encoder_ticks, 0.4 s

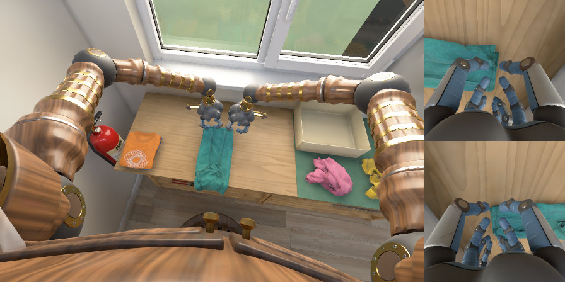R joints 22 77 -123 81 82 -47 -70, 685 -32 898, 3 15 -99, -70 71 8, 37, tips 0 -29 179, 28 0 179, 0 28 179, -29 0 179. L joints 28 75 -121 82 79 -54 -66, 685 100 899, 2 -8 -100, 61 79 -5, 39, tips 0 29 178, 29 0 179, 0 -29 179, -29 0 179. Torso joints 564. Base. Camera 104 10 1789, 46 7 -88, 15 -99 0
2294,2920,653,2964,2984,1508,1252,37,0,-29,179,28,0,179,0,28,179,-29,0,179,2364,2906,674,2982,2947,1434,1294,39,0,29,178,29,0,179,0,-29,179,-29,0,179,564,0,0,2048

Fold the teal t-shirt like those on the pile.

2249,2924,649,2943,2982,1482,1282,37,0,-29,179,28,0,179,0,28,179,-29,0,179,2405,2921,646,3022,2927,1468,1223,39,0,29,178,29,0,179,0,-29,179,-29,0,179,566,0,0,2048
